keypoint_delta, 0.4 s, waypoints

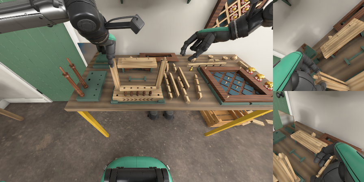R 221 211 370, -53 82 -19, -35 0 94, 28, tips 14 25 124, 24 68 125, 6 68 125, -10 40 66, -22 39 59. L -102 221 333, -9 99 5, 2 6 -100, 9, tips 15 -29 124, 15 -62 125, 7 -45 63, -10 -43 57, -22 -42 52. Base. Head 0 38. Camera 421, 0 78 62, 100 0 0

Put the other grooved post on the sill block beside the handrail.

R500500500501501497498501505t500499500i500500500m500500500r500500499l500500500 L499507500500500509501501490t502482495i503518494m500500500r500500500l500501501 B500500500 E501500
